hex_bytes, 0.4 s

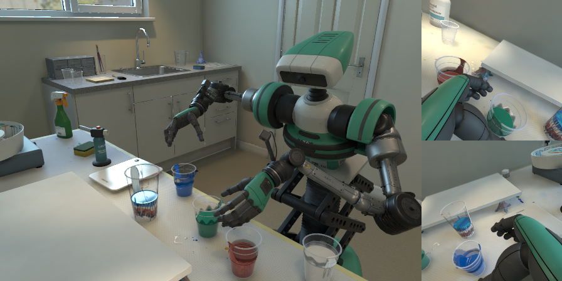R -85 378 1027, 15 64 -75, -98 0 -20, 92, tips 15 -7 124, 21 101 125, 4 100 125, -13 101 121, -27 99 105. L 32 442 720, -83 53 14, 17 0 99, 89, tips 15 5 124, 21 -99 125, 4 -99 125, -12 -99 122, -28 -99 105. Camera 535, 0 35 94, 100 0 0

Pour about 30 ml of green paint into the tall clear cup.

80080080080080080009C8008008008008008008008008008008008008008008007EC7E99DC80080080037A80079480180085B8048008538008018557FF80183880F
